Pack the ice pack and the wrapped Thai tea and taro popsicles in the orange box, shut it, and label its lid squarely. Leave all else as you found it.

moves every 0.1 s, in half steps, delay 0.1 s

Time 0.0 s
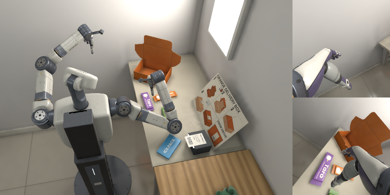C547 R504790546500600500481500598096t515488623i521606624m504606625r487607622l472604602e538805478 L400754611500600500519500402096t515512623i521394624m504394625r487393622l472396602e342738542

hold
R500496500 L500496500
R500488500e500488500 L500488500e500488500
R500478500e499478499 L500478500e500476500
R500468500e499468499 L500468500e499466501
R500458500e500460500 L500458500e500460500
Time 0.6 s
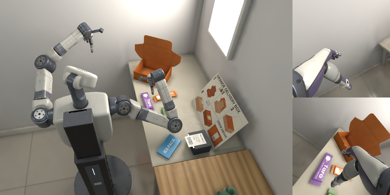C547 R504786546500600500481500598096t515488623i521606624m504606625r487607622l472604602e538800479 L400749611500600500519500402096t515512623i521394624m504394625r487393622l472396602e342733542

R500450500e503450503 L500448500e503452500
R500444500e505448506 L500444500e504450499
R500450500e504452504 L500450500e501454499
R500458500e501458501 L500458500e500458500
R500462500e499462499 L500462500e499460501
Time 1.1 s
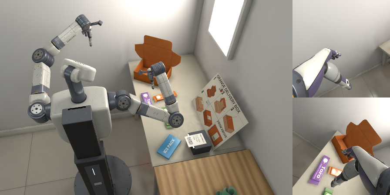C547 R504772546500600500481500598096t515488623i521606624m504606625r487607622l472604602e538787480 L400735611500600500519500402096t515512623i521394624m504394625r487393622l472396602e343721542

R500458500e500458500 L500458500e500458500
R500458500e500458500 L500460500e500458500
R500460500e500460500 L500460500e500460500
R500462500e499460499 L500462500e500460500
R500460500e500458500 L500458500e500460500
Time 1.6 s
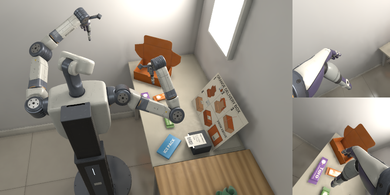C547 R504761546500600500481500598096t515488623i521606624m504606625r487607622l472604602e538776480 L400724611500600500519500402096t515512623i521394624m504394625r487393622l472396602e343710542

R500462500e499462499 L500462500e500462500
R500458500e500458500 L500458500e500458500
R500458500e500458500 L500460500e500458500
R500458500e500458500 L500458500e500458500
R500460500e499460499 L500460500e500460500
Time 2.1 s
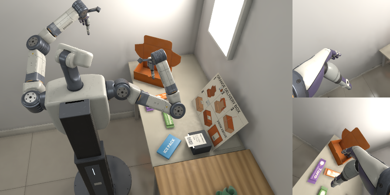C547 R504750546500600500481500598096t515488623i521606624m504606625r487607622l472604602e538765480 L400713611500600500519500402096t515512623i521394624m504394625r487393622l472396602e343699542

R500458500e500460500 L500458500e500458500
R500460500e500460500 L500460500e500460500
R500464500e497464497 L500464500e499462501
R500474500e495470491 L500474500e494468503
R500486500e496482493 L500486500e496480501
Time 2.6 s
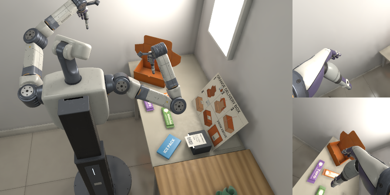C547 R504740546500600500481500598096t515488623i521606624m504606625r487607622l472604602e538755479 L400704611500600500519500402096t515512623i521394624m504394625r487393622l472396602e343688542

hold
hold
hold
hold
hold
B500500499
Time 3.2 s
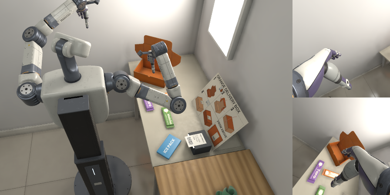C547 R504740546500600500481500598096t515488623i521606624m504606625r487607622l472604602e538754478 L400703611500600500519500402096t515512623i521394624m504394625r487393622l472396602e342687542

B500500494
B499500486
B498500477
R501500499 B498500469
B498500462
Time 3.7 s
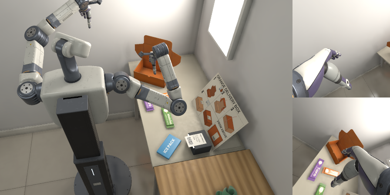C547 R510740539500600500487500599096t515488623i521606624m504606625r487607622l472604602e539754470 L410703611500600500513500401096t515512623i521394624m504394625r487393622l472396602e348687546

B497500455
B496500449
B496499442
B496499437
B495499432
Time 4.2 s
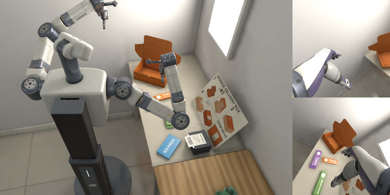C547 R523740519500600500505500600096t515488623i521606624m504606625r487607622l472604602e539754442 L438703607500600500495500400096t515512623i521394624m504394625r487393622l472396602e368687554

B494498428
B494498424
B494498420
B495498418
B495497418
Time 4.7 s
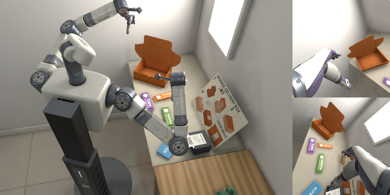C547 R538740481500600500533500595096t515488623i521606624m504606625r487607622l472604602e531754402 L481703590500600500467500405096t515512623i521394624m504394625r487393622l472396602e400687559

B494496418
B494496418
B495496418
B496496418
B496496422
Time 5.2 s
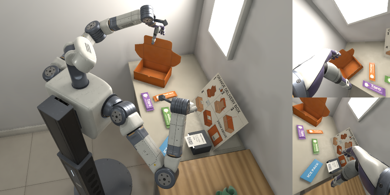C547 R542740437500600500560500580096t515488623i521606624m504606625r487607622l472604602e512755364 L521703559500600500440500420096t515512623i521394624m504394625r487393622l472396602e435687554

B496496425
B497495429
B498496434
B497496439
B498497445
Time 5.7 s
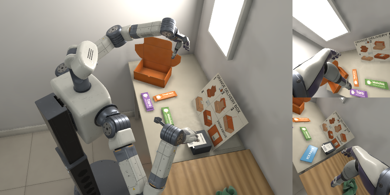C547 R536740400500600500579500561096t515488623i521606624m504606625r487607622l472604602e487755338 L548703522500600500421500439096t515512623i521394624m504394625r487393622l472396602e462687542

B499497452
B499497458
B499498465
B499499473
B500499481
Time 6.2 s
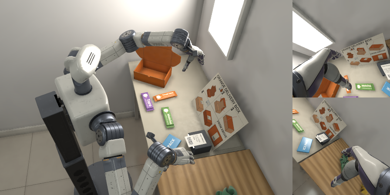C547 R527740379500600500588500547096t515488623i521606624m504606625r487607622l472604602e471754327 L559703498500600500412500453096t515512623i521394624m504394625r487393622l472396602e477687532

B500499489
hold
hold
R504504499501498499500 L495522494488518508500
R512510495504498499500e482502498 L489548488478536515500
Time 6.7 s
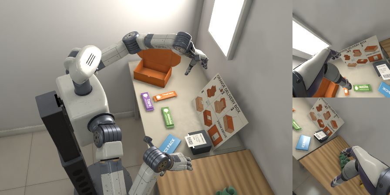C547 R525740376500600500589500545096t515488623i521606624m504606625r487607622l472604602e469755326 L560703493499600499410499457096t515512623i521394624m504394625r487393622l472396602e478689532

R516514493504498499500e475500496 L486566488474544516500
R516516493503496497500e476502498 L483574488474546513500
R517518495504496496500 L479582489476546509500
R520520495506496497500 L475590493476546506500
R520524498506496497500 L472600496477548502500
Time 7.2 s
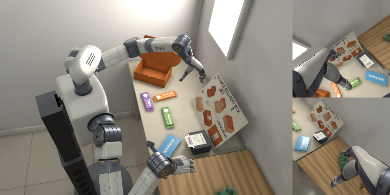C547 R530744374502600504588496548096t515488623i521606624m504606625r487607622l472604602e463756326 L555723489483597481402482499096t515512623i521394624m504394625r487393622l472396602e477709543

R520530504506498495500 L470608495479548498500
R519530509504498493500 L468616492482544492500e469598534
R521528513503496494500 L465618489485540490500
R525526518502496496500 L464618485489534485500
R532522520e513506505 L464620479492530483500
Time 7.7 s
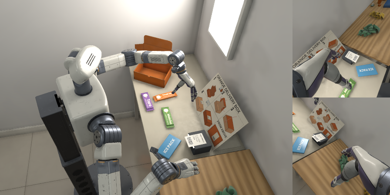C547 R536752377506599509586490550096t515488623i521606624m504606625r487607622l472604602e461761328 L545756486479594473411492544096t515512623i521394624m504394625r487393622l472396602e468736552

R533516521e523500504 L464620473494524481500
R533510521501498499500 L466618469498520480500
R530504521500498500500 L466614458504514480500
R529502519 L468606445506510480500
R526500516497500500500 L471598428512506483500
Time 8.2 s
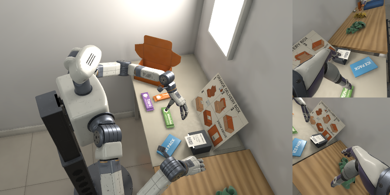C547 R544755382506599509585490552096t515488623i521606624m504606625r487607622l472604602e468758328 L537784478490596475419507558096t515512623i521394624m504394625r487393622l472396602e457756552

R525498515 L475590414517502489500
R522494512499498501500 L482578410520496492500
R519494512 L485570416520494495500
R517494512 L490562436516494499500
R514494509499500501500 L494552462510496499500
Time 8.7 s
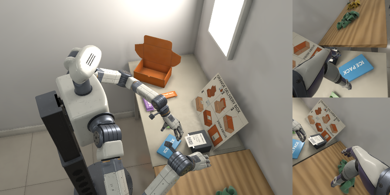C547 R550754386505600507585492552096t515488623i521606624m504606625r487607622l472604602e475752326 L532807457498600491419504559096t515512623i521394624m504394625r487393622l472396602e460766537

L498532483
hold
R499500501
hold
L500502500
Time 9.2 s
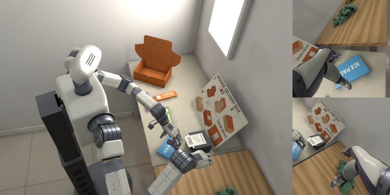C547 R552753387505600506585493552096t515488623i521606624m504606625r487607622l472604602e476750326 L531812454499600494419502558096t515512623i521394624m504394625r487393622l472396602e460768535

L501516501
L501532504499498501500e496506498
L500538503
L500536503
L500532500
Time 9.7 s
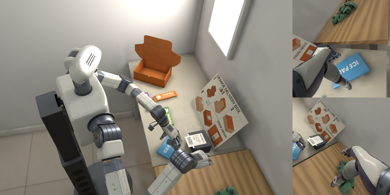C547 R552753387505600506585493552096t515488623i521606624m504606625r487607622l472604602e476750326 L531819454498600493418502557096t515512623i521394624m504394625r487393622l472396602e459770534

L501530501
L500530500
L500528500
L500516500
hold
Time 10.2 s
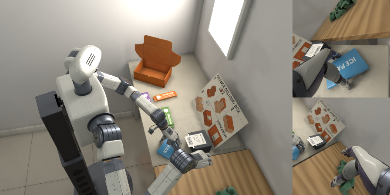C547 R552753387505600506585493552096t515488623i521606624m504606625r487607622l472604602e476750326 L532826454498600493418502557096t515512623i521394624m504394625r487393622l472396602e457772532

hold
Lt500489501i500511501m500512500r500512500l500509504
L500500500
Lt500492501i500506500m500512500r500511500l500507503
Lt500499500i500496500r500499500l500503502
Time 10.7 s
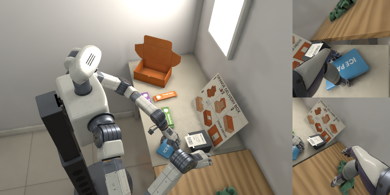C547 R552753387505600506585493552096t515488623i521606624m504606625r487607622l472604602e476750326 L532826454498600493418503557087t515506624i521403625m504403625r487404622l472404606e457772532

Lt500491502i500504501m500501501r500501500l501503502
Lt500478502i500511501m500504501r500502500
Lt501467500i500518501m500507500r500504500
Lt501466500m500509500r500505501
L500500500
L500496500i499516501m500509500
